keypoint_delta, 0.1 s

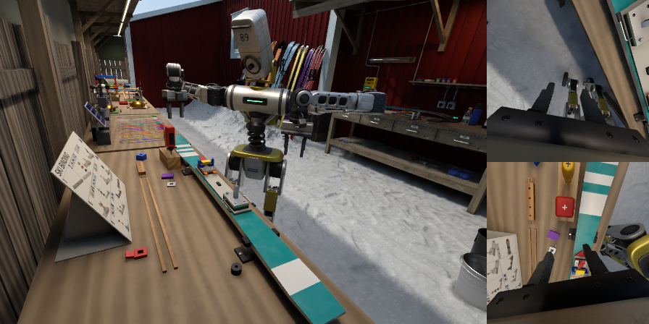R -320 219 1160, 0 100 -1, 66 0 76, 56. L 212 281 863, 0 100 0, -96 0 29, 50. Base. Camera 515, 2 36 93, 100 -6 0

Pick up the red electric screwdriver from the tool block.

R465513540489499513511499490 L500500500 B500500500
